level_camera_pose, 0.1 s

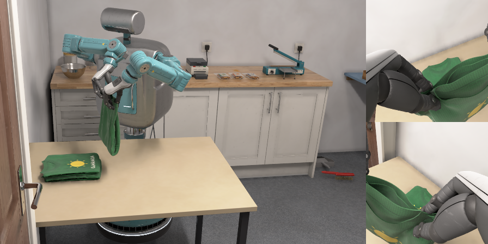R -304 545 1734, 28 91 -30, -86 11 -49, 3, tips 12 32 126, 20 49 125, 5 51 126. L -249 542 1615, -2 93 37, 93 -11 34, 0, tips 15 -38 126, 20 -54 126, 4 -54 126. Base. Camera 856, 2 35 94, 100 -5 0
R424636684528591470414511451003t500500500i500500500m500500500 L438636654498593537593489534000t500500500i500500500m500500500 B500500500

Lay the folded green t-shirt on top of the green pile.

R424636684528591470414510451000t505525491i499487495m500494497 L438635654498593536593489534000t502475491i499514494m501507496 B522496468
